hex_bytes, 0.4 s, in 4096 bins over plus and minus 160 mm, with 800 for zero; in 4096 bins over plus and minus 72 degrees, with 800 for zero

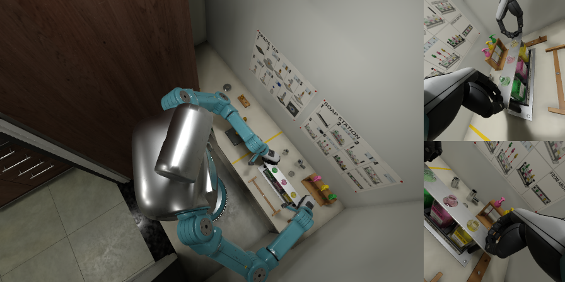R 430 1182 90, 2 100 2, 77 -3 64, 17, tips 14 32 124, 24 64 125, 6 64 125. L 287 1182 312, 3 100 0, -98 3 19, 16, tips 16 -31 124, 23 -62 125, 5 -62 125. Base. Camera 2169, -2 94 34, 100 2 0

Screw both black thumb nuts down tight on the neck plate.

7FC8027F97F97E3C46FBC8088108008008008008047EF7FE8098108007FC820C4AFBE7E585482980D7D480F80C7D7823800800800
